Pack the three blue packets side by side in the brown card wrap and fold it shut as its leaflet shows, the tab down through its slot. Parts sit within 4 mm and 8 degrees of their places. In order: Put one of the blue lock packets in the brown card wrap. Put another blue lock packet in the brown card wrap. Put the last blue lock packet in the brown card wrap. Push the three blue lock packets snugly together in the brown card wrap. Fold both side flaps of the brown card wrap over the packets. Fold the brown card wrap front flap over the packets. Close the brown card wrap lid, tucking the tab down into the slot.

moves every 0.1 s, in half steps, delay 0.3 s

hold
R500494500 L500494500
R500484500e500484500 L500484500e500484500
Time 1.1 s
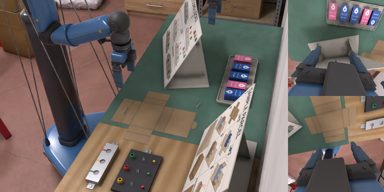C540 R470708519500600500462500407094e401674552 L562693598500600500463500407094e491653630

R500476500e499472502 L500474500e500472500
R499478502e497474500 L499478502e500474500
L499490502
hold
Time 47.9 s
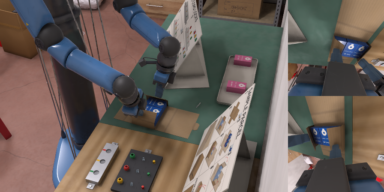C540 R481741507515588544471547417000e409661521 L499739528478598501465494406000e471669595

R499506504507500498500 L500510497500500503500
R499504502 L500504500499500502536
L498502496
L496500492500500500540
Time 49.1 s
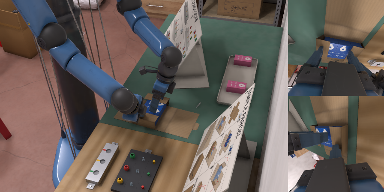C540 R481744509520581556473559424000e413658517 L497744521473596502465492407084e475668588

L497510488507500498500
R496500502 L499516494515500494500
R477492508 L501514498
R452486514497498500500 L500510500501502498500
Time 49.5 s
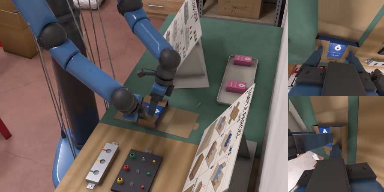C540 R481744509520581555473559424000e413658517 L495743517473596502465493406084e476668584

R424494525485488504500
R402506537471476508500
R403518542458466513500
R417526540451460516500
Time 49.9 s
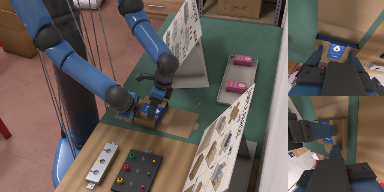C540 R476742510519582555474558423000e405662521 L495744516476597509465500406084e477667580

R442530531445456516500
R467534520445458516500
R485536514466472509500
R493534510
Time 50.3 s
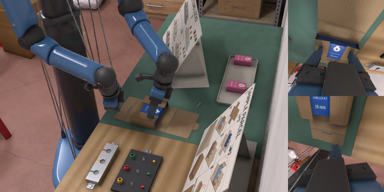C540 R456745519501595530490530405000e387669537 L495744516476597509465500406084e477667580

R495522504
hold
hold
R509504494502512501500
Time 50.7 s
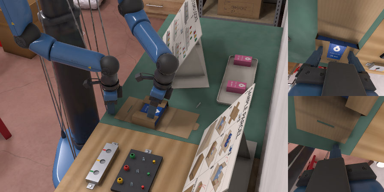C540 R451753522491600503510504401000e383669540 L495744516476597509465500406084e477667580

R516502489502520501500
R517500488500514500500
R510496493
R505488496
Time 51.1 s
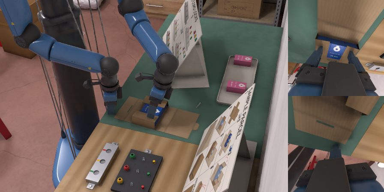C540 R451753523491599504506504400000e384669540 L495744516476597509465500406084e477667580

R505476496
R509466494
R515460494
R523456490498500496500
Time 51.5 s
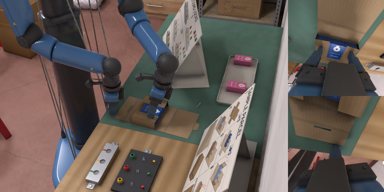C540 R452752521490599505500505400000e385669540 L495744516476597509465500406084e477667580

R527462488497502490500
R506496502500514487500
R481534518504528488500
R481552526507538488500
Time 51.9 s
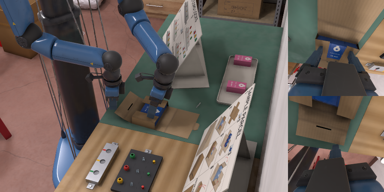C540 R454744520491600504500504400000e385669540 L495744516476597509465500406084e477667580

R495550524508542489500
R506530512512540494500
R514504498512534497500
R521472488512520487500
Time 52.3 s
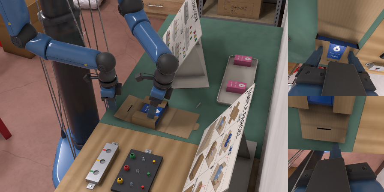C540 R453749523501600506482506402000e379669541 L495744516476597509465500406084e477667580

R527446488514506475500
R535442484514498468500
R540454480515496466500
R545468476515496466500
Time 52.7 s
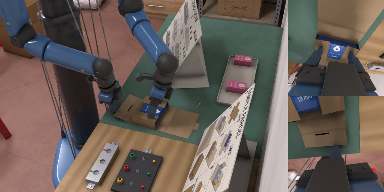C540 R455750524509598515460517410000e378669542 L495744515476597509465500406084e477667580

R547480478515494466500
R542496481516492469500
R535508484518492473500
R529514484520492477500
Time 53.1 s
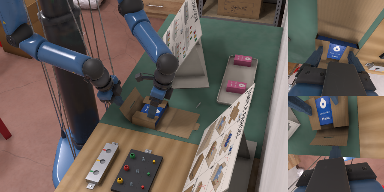C540 R463740520532591526468537413000e376669542 L495744515477597509465500406084e477667580

R525516486520490480500
R519514492521490486500
R513510492523492490500
R509508494
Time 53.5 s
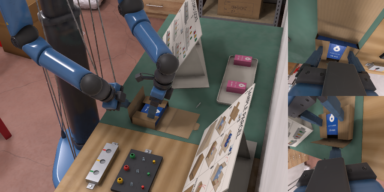C540 R471741517548578541483554418000e382669538 L495744515477597509465500406084e477667580

R506510495503500500500
R504512498
R501514498
hold
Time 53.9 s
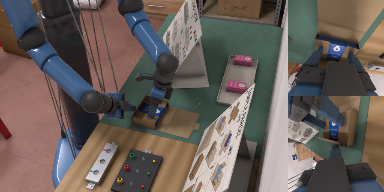C540 R474742515552566554493567426000e390667530 L495744515477597509465500406084e477667580

hold
R497510500
hold
hold
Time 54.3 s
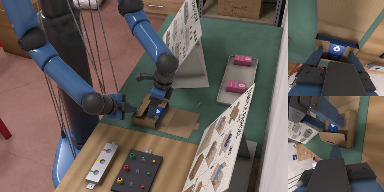C540 R475743515553565554493567426000e391667529 L495744515477597509465500406084e477667580

L511490498500500503489
L524472491500504503477
L535474484497524498500
L540490483495546494465
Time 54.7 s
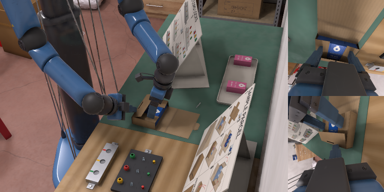C540 R475743515553565554494567426000e391667529 L495744515477597509465500406084e477667580

L548500479493562492500
L558504473492570491465
L563506473490572490500
L564506471490572490482
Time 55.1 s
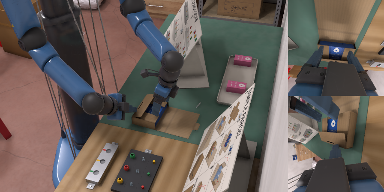C540 R475743515553565554493567426000e391667529 L502740513480597511449499414073e479666577

L563504470490572490500
L564504468490572490488
L563506470490572490500
L560506470489572492493
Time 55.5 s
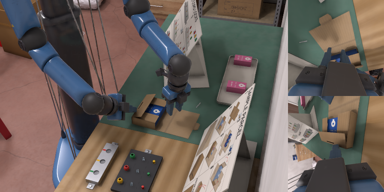C540 R475743515553565554493567426000e391667529 L515741507493599511412499453026e484663569

L552504471489572492500
L542508477490568490495
L538530479493546492500
L534550481495524496500
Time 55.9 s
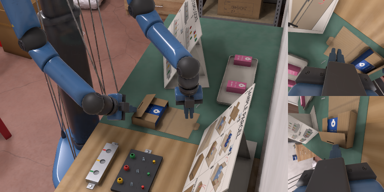C540 R475743515553565554493567426000e391667529 L529742500504600504400504507003e488660564

L522550487
L509542494
L501524498
L500508500
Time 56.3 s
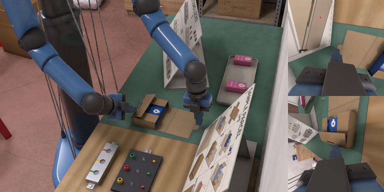C540 R475743515553565554493567426000e391667529 L537747496509600497409510541000e494656559

hold
hold
L500508500
hold
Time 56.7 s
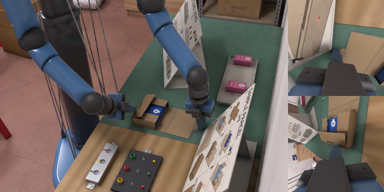C540 R475743515553565554493567426000e391667529 L539753495509599495410510543000e498651554

hold
L496506502
L492506507500498500500
L492502507
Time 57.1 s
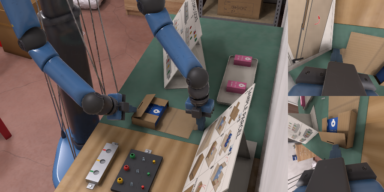C540 R475743515553565554493567426000e391667529 L539753495509599496410510543000e497651554

L494500505
L491494506
L488490506
L481492508
